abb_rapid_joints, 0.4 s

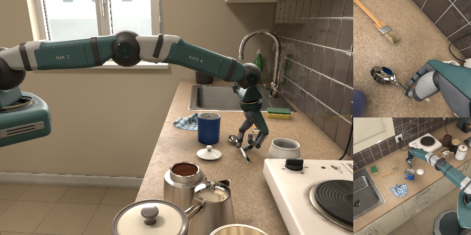R joints 36 76 34 60 8, 636 -387 18, -32 33 -89, 66 -60 -46, 3, tips 15 33 124, 16 58 125, 6 44 75. Torso joints 718. Camera -65 -890 412, 60 73 -33, 77 -64 -1
MoveAbsJ [35.5,75.7,34.1,60.3,7.7], vmax, fine, tool0;
g_MoveTo 3.2;
Set_thumb [15.3,32.6,124.4];
Set_index [16.0,57.7,124.6];
Set_middle [6.3,43.9,74.5];
Set_torso [717.9];

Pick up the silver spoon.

MoveAbsJ [35.3,73.8,37.2,61.3,7.6], vmax, fine, tool0;
g_MoveTo 7.8;
Set_thumb [15.3,32.4,124.5];
Set_index [13.9,66.9,126.6];
Set_middle [6.3,43.9,74.4];
